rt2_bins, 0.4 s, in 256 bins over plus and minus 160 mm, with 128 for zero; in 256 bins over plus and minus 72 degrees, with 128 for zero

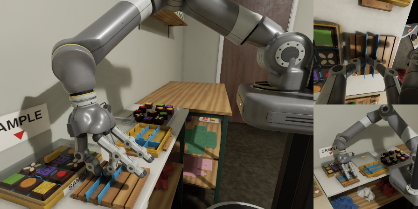R 507 325 44, -17 -1 -99, -98 -6 17, 3, tips 0 -14 176, 30 124 157, 0 12 178, -30 125 157. Camera 241 657 336, 31 -91 -28, -95 -32 0

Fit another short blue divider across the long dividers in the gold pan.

0 127 128 137 128 128 128 254 128 131 127 128 127 129 128 122 125 128 127 129
